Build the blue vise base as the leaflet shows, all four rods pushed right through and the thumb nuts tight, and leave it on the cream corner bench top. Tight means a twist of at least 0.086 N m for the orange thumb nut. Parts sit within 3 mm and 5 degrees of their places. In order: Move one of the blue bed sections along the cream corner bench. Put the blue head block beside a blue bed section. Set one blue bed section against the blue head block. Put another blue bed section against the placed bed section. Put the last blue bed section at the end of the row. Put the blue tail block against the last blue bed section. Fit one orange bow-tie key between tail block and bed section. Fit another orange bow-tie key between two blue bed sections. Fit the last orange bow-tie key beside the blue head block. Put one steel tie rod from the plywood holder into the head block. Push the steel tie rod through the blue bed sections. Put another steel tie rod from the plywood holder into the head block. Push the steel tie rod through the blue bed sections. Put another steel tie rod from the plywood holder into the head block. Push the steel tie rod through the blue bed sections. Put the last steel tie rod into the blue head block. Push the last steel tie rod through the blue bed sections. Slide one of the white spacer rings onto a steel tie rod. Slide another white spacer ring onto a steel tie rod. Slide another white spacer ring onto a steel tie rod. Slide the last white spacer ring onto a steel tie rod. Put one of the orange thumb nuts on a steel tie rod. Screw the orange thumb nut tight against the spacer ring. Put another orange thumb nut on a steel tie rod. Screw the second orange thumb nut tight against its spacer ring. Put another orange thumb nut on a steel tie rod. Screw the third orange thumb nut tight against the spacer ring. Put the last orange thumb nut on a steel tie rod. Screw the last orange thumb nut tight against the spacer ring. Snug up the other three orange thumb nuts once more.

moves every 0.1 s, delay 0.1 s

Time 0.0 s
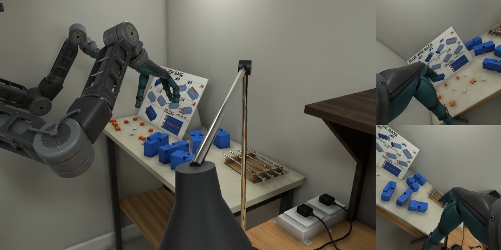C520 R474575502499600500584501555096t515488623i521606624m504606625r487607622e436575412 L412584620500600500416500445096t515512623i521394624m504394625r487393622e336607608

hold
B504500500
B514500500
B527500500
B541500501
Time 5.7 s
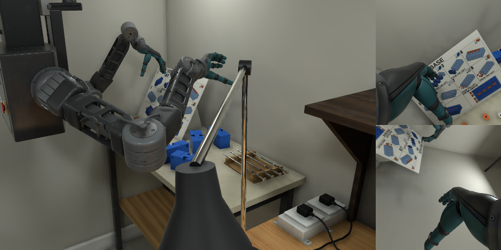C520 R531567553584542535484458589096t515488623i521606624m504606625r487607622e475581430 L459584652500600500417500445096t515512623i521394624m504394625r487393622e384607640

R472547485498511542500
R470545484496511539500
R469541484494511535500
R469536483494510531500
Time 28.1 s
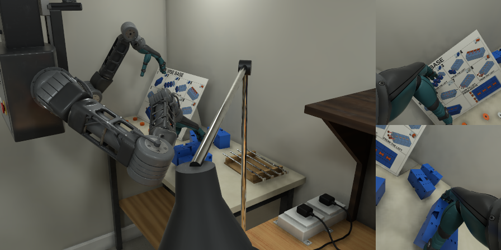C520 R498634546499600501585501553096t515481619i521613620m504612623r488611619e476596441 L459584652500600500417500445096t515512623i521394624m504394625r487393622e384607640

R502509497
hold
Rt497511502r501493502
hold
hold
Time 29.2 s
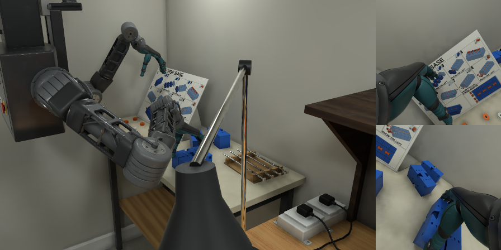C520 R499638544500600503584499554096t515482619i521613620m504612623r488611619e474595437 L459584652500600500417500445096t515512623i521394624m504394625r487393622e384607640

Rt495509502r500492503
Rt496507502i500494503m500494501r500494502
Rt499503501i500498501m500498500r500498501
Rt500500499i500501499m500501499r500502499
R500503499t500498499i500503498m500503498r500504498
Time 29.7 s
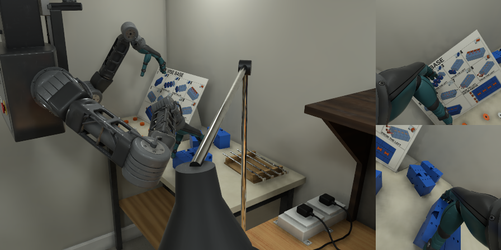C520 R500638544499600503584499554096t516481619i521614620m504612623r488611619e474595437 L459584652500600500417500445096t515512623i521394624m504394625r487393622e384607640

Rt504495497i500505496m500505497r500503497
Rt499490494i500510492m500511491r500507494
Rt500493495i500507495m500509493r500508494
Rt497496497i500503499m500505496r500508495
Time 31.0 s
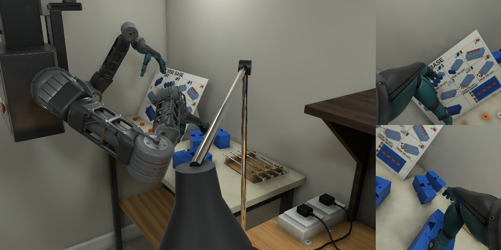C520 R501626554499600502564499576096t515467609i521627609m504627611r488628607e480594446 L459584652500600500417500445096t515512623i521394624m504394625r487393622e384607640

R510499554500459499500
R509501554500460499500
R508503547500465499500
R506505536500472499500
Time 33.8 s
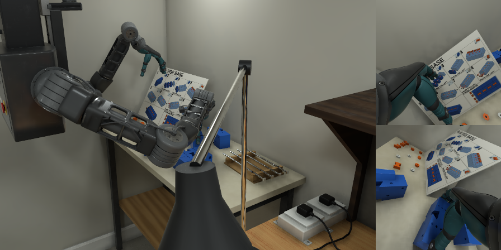C520 R507638584500600501490499599096t515469612i521613620m504611623r488612619e484601474 L459584652500600500417500445096t515512623i521394624m504394625r487393622e384607640

Rt500503502i500498501m500500499r500497501
Rt500508505i500494503m500499499
Rt501514507i500490504m500497500
Rt501513506i500491503m500496501
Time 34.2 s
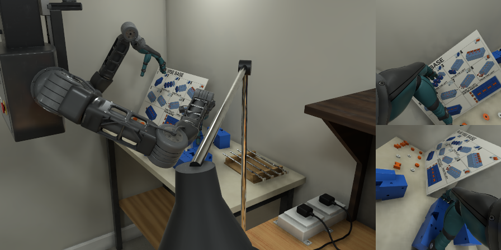C520 R507638584500600501490499599096t515472614i521613620m504609623r488608621e484601474 L459584652500600500417500445096t515512623i521394624m504394625r487393622e384607640

Rt500513505i500491503m500493502r500497501
Rt498511504i500490504m500491503r500495501
Rt497509503m500490502
Ri500488504
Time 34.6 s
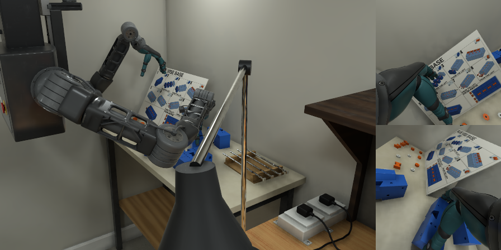C520 R507638584500600500490500599096t516478618i521611621m504609624r488608621e485601475 L459584652500600500417500445096t515512623i521394624m504394625r487393622e384607640

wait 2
R497490496500507500500t496508502
R493480491500515500500
R489478482500526500500
R484483474500534500500
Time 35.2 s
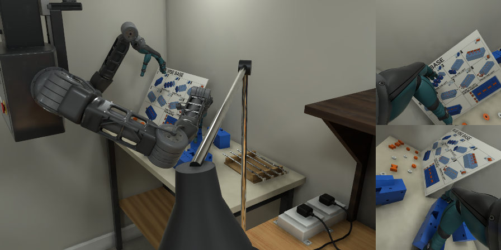C520 R505633581500600500505500600096t516478618i521610621m504608624r488608621e485600468 L459584652500600500417500445096t515512623i521394624m504394625r487393622e384607640

R480491469500539500500
R478497468501540501500t496508502
R479500468501540501500
R481501469500538501500
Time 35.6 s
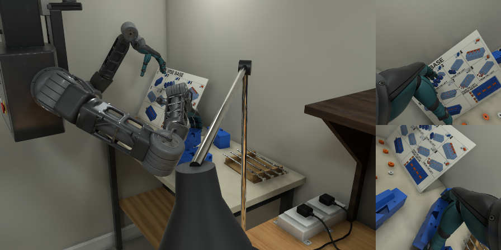C520 R497630569499600501552500586096t515478618i521610621m504608624r488608621e482600458 L459584652500600500417500445096t515512623i521394624m504394625r487393622e384607640

R486507474499530500500
R492513480499521500500t496507502m501491501r501495502
R497516487499511501500e496502493
R501515492
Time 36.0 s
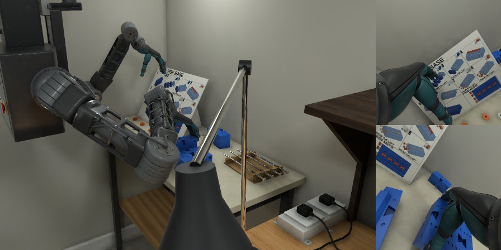C520 R491633558499600501584500555096t515478617i521610622m504608624r488608621e479603454 L459584652500600500417500445096t515512623i521394624m504394625r487393622e384607640

R503510496m501492502r500493502
R501504499
hold
hold
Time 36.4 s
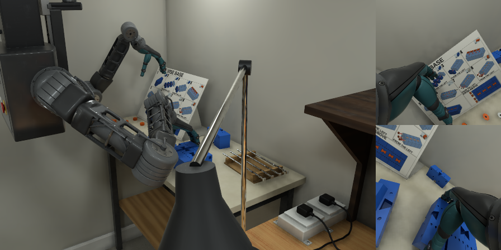C520 R492638556499600501585501552096t515477617i521610622m504608625r488608621e478603451 L459584652500600500417500445096t515512623i521394624m504394625r487393622e384607640

hold
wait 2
R505501499501500499500
R509502497501501498500
R508502497t497506502i499489503m500492501r501492502
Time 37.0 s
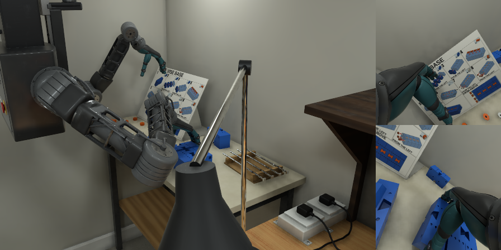C520 R493638555500600501586499552096t515477617i521610622m504608625r488608621e478603450 L459584652500600500417500445096t515512623i521394624m504394625r487393622e384607640

R503501498
R501501499
Ri499493503m500494501r500495502
Rt498502501i500498501m500498500r500498501
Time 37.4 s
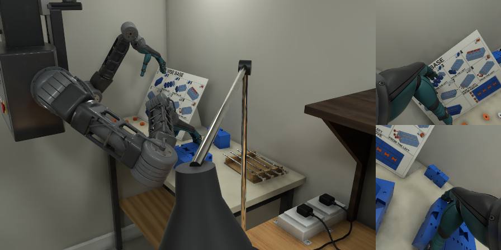C520 R494638555500600502586499552096t515477617i521609622m504608625r488607621e477602450 L459584652500600500417500445096t515512623i521394624m504394625r487393622e384607640

Rt500499499i500501499m500501499r500501499
Rt500497498i500502498m500503498r500503498
Rt499496497i500504497m500505497r500503498
Rt499493495i500511493m500513491r500514491
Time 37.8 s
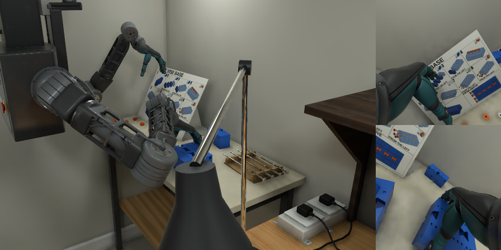C520 R494638555500600501586499551096t516474616i521612620m504610623r488610620e477602450 L459584652500600500417500445096t515512623i521394624m504394625r487393622e384607640

Rt499494494i500509494r500511492
Rt500500499m500507495
Rt500503502r500503498
hold
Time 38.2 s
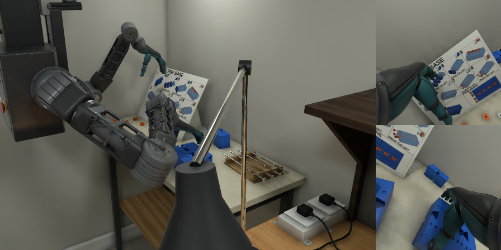C520 R494638555500600502586499551096t514469611i521621614m504622615r488621612e477602450 L459584652500600500417500445096t515512623i521394624m504394625r487393622e384607640

hold
hold
hold
R500487500500499500500
R503474503500496500500t500497497i500506495m500506495r500506495
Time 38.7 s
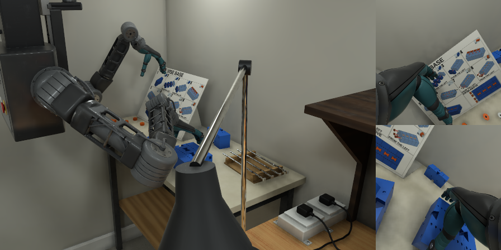C520 R494638555500600501586499552096t515471613i521621614m504622615r488623612e478602450 L459584652500600500417500445096t515512623i521394624m504394625r487393622e384607640

R514470515500483500500t501496496
R525474529500470500500i500504497
R534484539500462500500t500498498m500501499
R537493543501458500500
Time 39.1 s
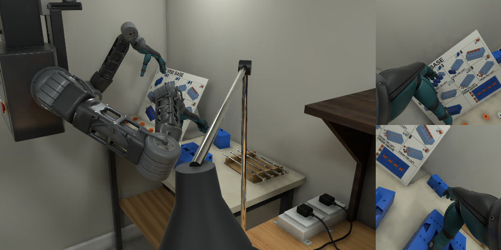C520 R500628561500600501571499570096t515467610i521627609m504628610r488628607e481598453 L459584652500600500417500445096t515512623i521394624m504394625r487393622e384607640

R538499543501459500500
R537500542501461500500e514490548
R533500538501465500500e512488553
R530499533501469500500
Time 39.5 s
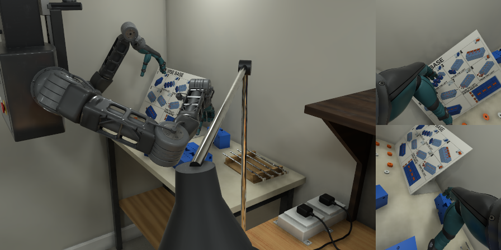C520 R515626579499600501520500598096t515466609i521627609m504628610r488629607e487595470 L459584652500600500417500445096t515512623i521394624m504394625r487393622e384607640

R526501530500471499500
R522502526500475499500
R518503522501480499500
R516504518500482499500
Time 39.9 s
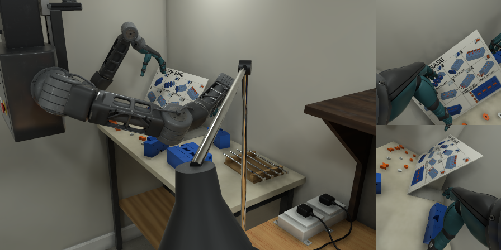C520 R527626592499600501477499597096t515466609i521627609m504628610r488629607e488590494 L459584652500600500417500445096t515512623i521394624m504394625r487393622e384607640

R510504511500488499500
hold
hold
hold
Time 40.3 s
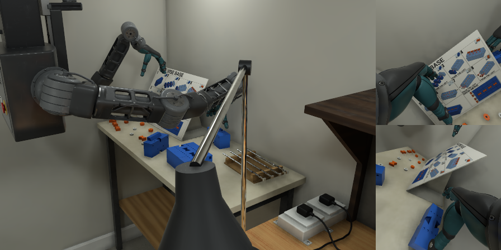C520 R531627597499600501461499592096t515466609i521627609m504628610r488629607e486584509 L459584652500600500417500445096t515512623i521394624m504394625r487393622e384607640

R501500500500500500500
hold
hold
hold
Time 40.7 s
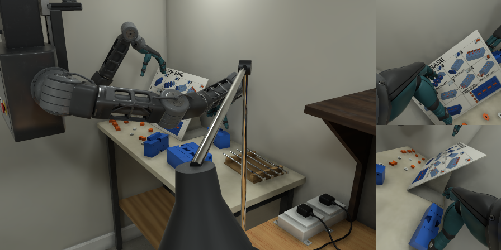C520 R531627597500600501461499592096t515466609i521627609m504628610r488629607e486584509 L459584652500600500417500445096t515512623i521394624m504394625r487393622e384607640

R499511500
R499522501499500500500
R498527501
R498523501
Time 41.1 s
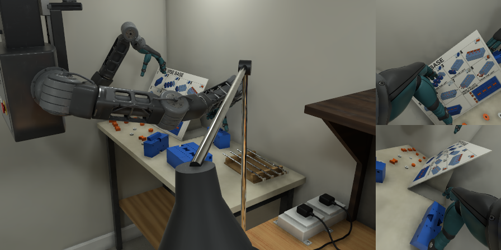C520 R531633597499600500461500592096t515466609i521627609m504628610r488629607e484586510 L459584652500600500417500445096t515512623i521394624m504394625r487393622e384607640

R500515500
hold
hold
Rt500503503i500495504m500495504r500494505
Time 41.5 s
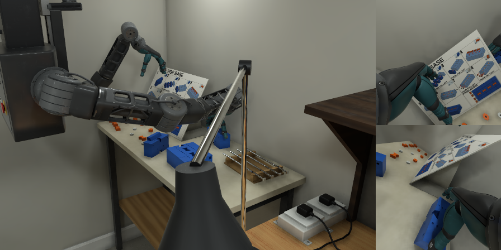C520 R531638597500600500461500592096t515466609i521627609m504628610r488629607e484588510 L459584652500600500417500445096t515512623i521394624m504394625r487393622e384607640

Rt500505504
Rt500505504i500495504m500495504r500494504
Ri500496504m500495504r500494504
Ri500496503r500495504
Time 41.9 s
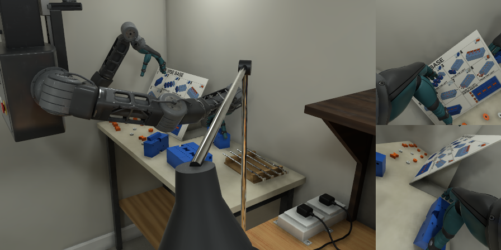C520 R531638597500600500461500592096t515471613i521622614m504622615r488622612e484588510 L459584652500600500417500445096t515512623i521394624m504394625r487393622e384607640

Rt500501501i500494504m500495504r500496503
Rt500502501i500494504m500495503r500495503
Rt500503502i500495503m500495503r500495503
Rt500504502i500495503m500495503r500495503
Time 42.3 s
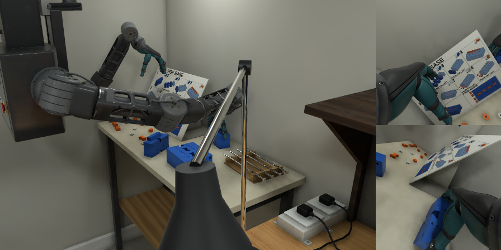C520 R531638597500600500461500592096t515474615i521615619m504616619r488616616e484588510 L459584652500600500417500445096t515512623i521394624m504394625r487393622e384607640

Rt500504503m500496503r499496503
Rt500505503i500501500m500496503r499495503
Rt500500501i500500499m500495502r500495503
Rt500499499m500497501r500499500
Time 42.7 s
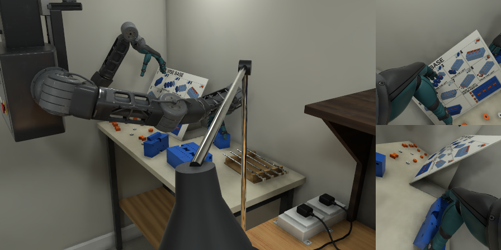C520 R531638597500600500461499592096t515477618i521614620m504611623r487611620e484588510 L459584652500600500417500445096t515512623i521394624m504394625r487393622e384607640

Rt500506502i500494502m500498500r500497501
Rt499514505i500491504m500497500
Rt499518506i500490505m500495501
Ri499490504r500496501
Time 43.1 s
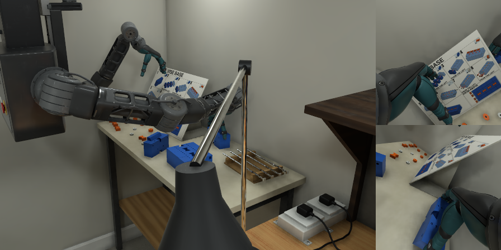C520 R531638597500600500461500592096t515479618i521612620m504611623r487611620e484588510 L459584652500600500417500445096t515512623i521394624m504394625r487393622e384607640

Rt499515504m500494501
Ri499488504r501495501
R499499500r501496501
R499485500
R499469500500502500500
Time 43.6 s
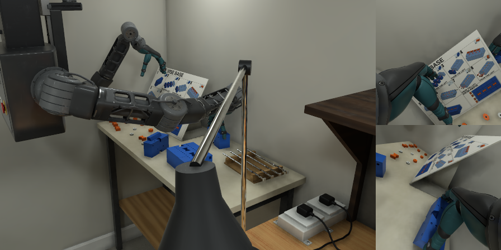C520 R531637597499600500461500592096t516481619i521613621m504611623r487611620e484588510 L459584652500600500417500445096t515512623i521394624m504394625r487393622e384607640

R496455498500506500500t497513503i500488504m501493501e511490479
R491454493500511500500
R482468488500517500500
R475487485500522500500
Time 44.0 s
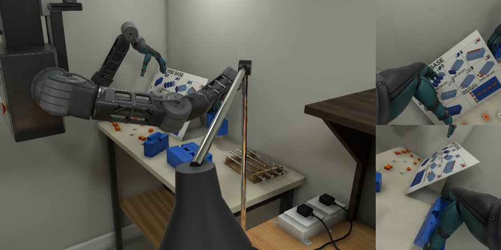C520 R528620595500600500472500596096t516481619i521613620m504611623r487611620e488585502 L460584652500600500417500445096t515512623i521394624m504394625r487393622e384607640

R470497483500525501500
R465498480500529501500t496512503
R461499477500533501500e495516457
R458500475500537501500e492518464
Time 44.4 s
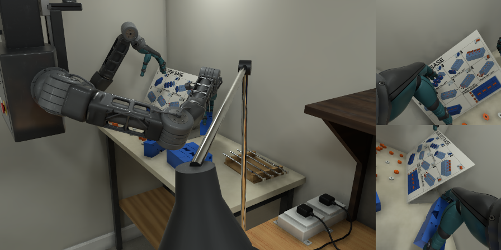C520 R514618587500600500511500599096t515481619i522613621m504611623r488611619e489590481 L459584652500600500417500445096t515512623i521394624m504394625r487393622e384607640

R455500475500539501500
R455499475500539500500
R456499475500539500500
R462508477500535500500
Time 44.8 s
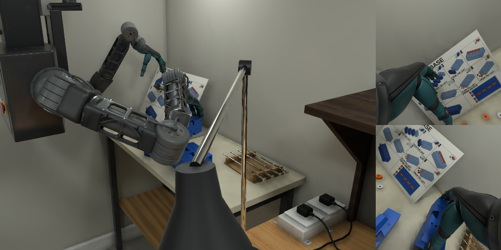C520 R496619576499600501563500578096t515481619i522613621m504611623r488611619e486596469 L459584652500600500417500445096t515512623i521394624m504394625r487393622e384607640

R469521482500528501500
R482532488499517501500
R495538493499508501500
R502533495499502500500
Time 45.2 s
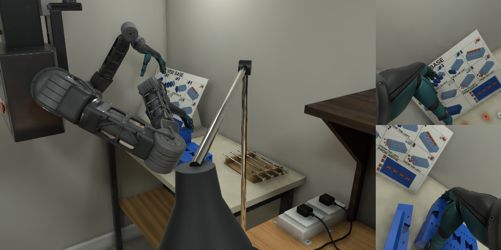C520 R485629569499600502586500551096t515481619i522613621m504611623r488611619e483602468 L459584652500600500417500445096t515512623i521394624m504394625r487393622e384607640

R503524495t498511503i499489504r500494502
R502512497
R501504499
hold
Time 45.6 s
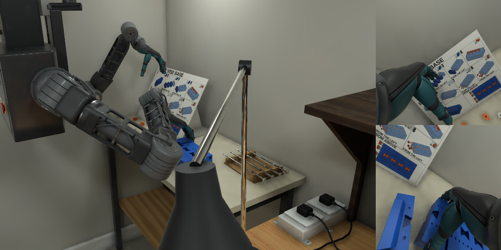C520 R486637567499600501586500551096t515481619i521613621m504611623r487611620e481605464 L459584652500600500417500445096t515512623i521394624m504394625r487393622e384607640

hold
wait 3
R502499497502500501500
R504500495503500501500
R504501495
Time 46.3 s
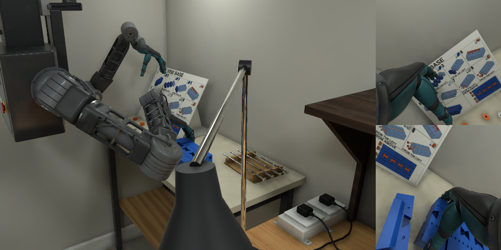C520 R487637567498600503586500551096t515481619i521613621m504611623r487611620e481605463 L459584652500600500417500445096t515512623i521394624m504394625r487393622e384607640

R503501497501500500500
hold
R501501499t498508502i500492503m501494501r501495502
Rt499503501i500497501m500498501r500498501
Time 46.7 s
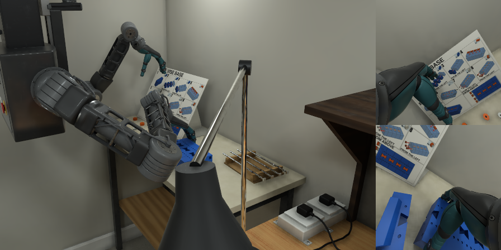C520 R487638566498600504586500551096t515480619i521613621m504611623r487611620e480605460 L459584652500600500417500445096t515512623i521394624m504394625r487393622e384607640

Rt500499499i500501499m500501499r500501499
Rt499497498i500503498m500503498r500503498
Rt499495497i500505497m500505496r500503497
Rt504491494i499509493m500510493r500508494
Rt497494496i499506495m500508494r500508494
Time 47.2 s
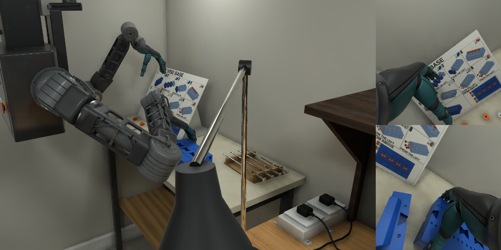C520 R488638565498600504586500551096t515477617i522617618m504615621r488614618e480605460 L459584652500600500417500445096t515512623i521394624m504394625r487393622e384607640

Rt499498498i500503498m500504497r500507496
Rr500503498
Rt501501500i500499500
Ri500499500
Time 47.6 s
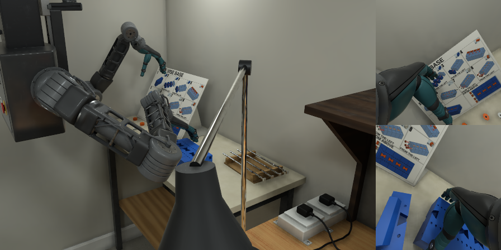C520 R488638565498600504586500551096t515472614i521622614m504622615r487623611e480605460 L459584652500600500417500445096t515512623i521394624m504394625r487393622e384607640

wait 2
R497482501500498500500t501495497i500504497m500504497r500504497e505491503
R492466504500495500500i500506495m500506495r500506495e509487507
R477467513499485499500t501496496
R460481521498475499500t500498497
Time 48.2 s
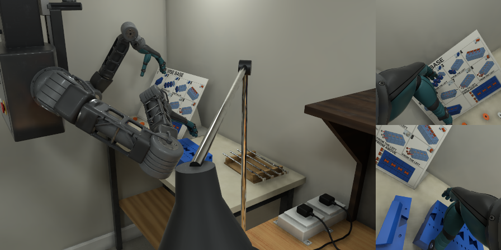C520 R485629567498600504583499556096t515468611i521626610m504627612r487627608e483601463 L459584652500600500417500445096t515512623i521394624m504394625r487393622e384607640

R449493526498469499500t500499498
R450502524498470499500
R469503515499481500500
R489502505
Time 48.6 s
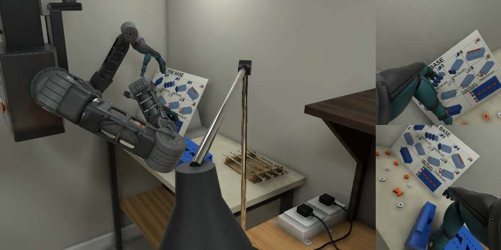C520 R467627575499600500556500583096t515466608i521628609m504628610r487629607e483603471 L459584652500600500417500445096t515512623i521394624m504394625r487393622e384607640

hold
hold
hold
R500511501
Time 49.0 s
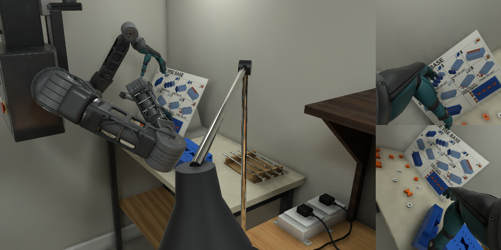C520 R464627577499600500552500586096t515466608i521628609m504628610r487629607e483603472 L459584652500600500417500445096t515512623i521394624m504394625r487393622e384607640

R500522500
R500527500501500500500e495506492
R500525500
R500516500
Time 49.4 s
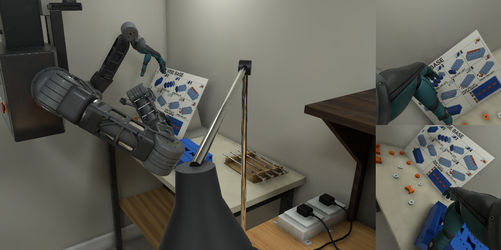C520 R464636577499600501552500586096t515466608i521628609m504628610r487629606e481606469 L459584652500600500417500445096t515512623i521394624m504394625r487393622e384607640

hold
hold
Rt500502503i500495504m500495504r500495504
Rt500504504
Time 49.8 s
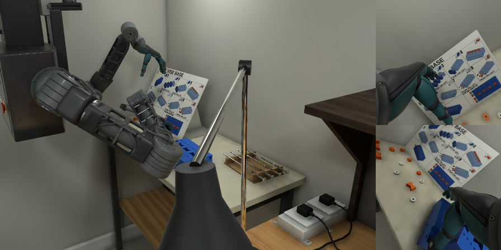C520 R464639577499600501552500586096t515466608i521628609m504628610r487629606e481607469 L459584652500600500417500445096t515512623i521394624m504394625r487393622e384607640

Rt500504504i500495504m500495504r500495504
Rt500504503i500496504m500495504r500495504
Ri500496504m500495504r500495504
Rt500502501i500494504m500495504r500495504
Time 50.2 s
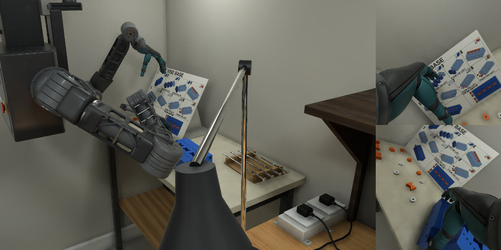C520 R464639577499600501552500586096t515471613i521622614m504622616r487622612e481606469 L459584652500600500417500445096t515512623i521394624m504394625r487393622e384607640

Rt500502501i500492504m500495503r500495503
Rt500503502i500493504m500495503r500495503
Rt500504503m500495503r500495503
Rt500504503i500502499m500495503r500496503
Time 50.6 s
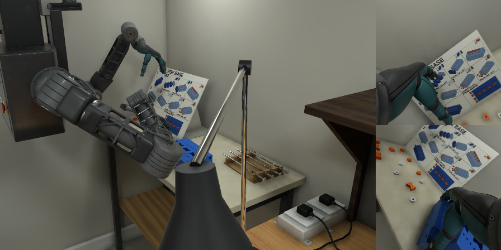C520 R464638577499600501552500586096t515475616i521613620m504614621r488615617e481606469 L459584652500600500417500445096t515512623i521394624m504394625r487393622e384607640

Rm500495503r500496503
Rt500499499m500495503r500495503
Rt500505502i500495502m500499500
Rt500512504i500491504m500498499r500497501
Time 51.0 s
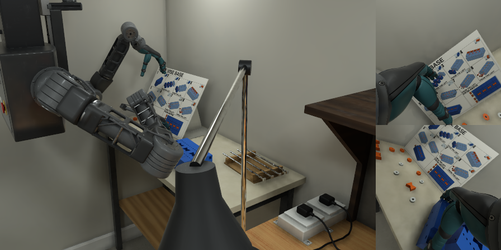C520 R464638577499600501552499586096t515476617i521616618m504611624r488611620e481606469 L459584652500600500417500445096t515512623i521394624m504394625r487393622e384607640

Rt500518506i500489504m500496499r500496501
Rt499516505i500492503m500495501
Rm500494501
Rt498514504
Rt498513504
